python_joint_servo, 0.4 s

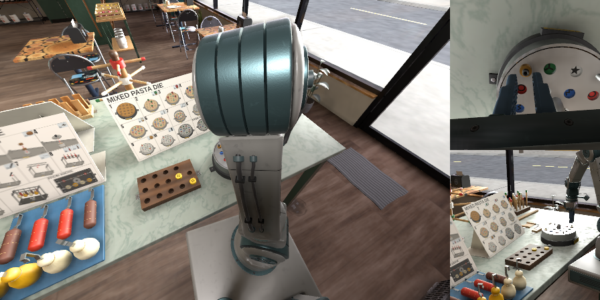R joints -59 13 -87 132 17 48 122, 365 -118 113, 0 -1 -100, -32 95 -1, 19. Torso joints 441. Camera -4 127 627, 61 -19 -77, -30 -95 0
arm.servo_j([-1.035, 0.230, -1.518, 2.307, 0.300, 0.840, 2.127])
arm.gripper.move(0.019)
torso.move(0.441)

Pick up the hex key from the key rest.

arm.servo_j([-1.122, 0.217, -1.604, 2.292, 0.275, 0.872, 2.149])
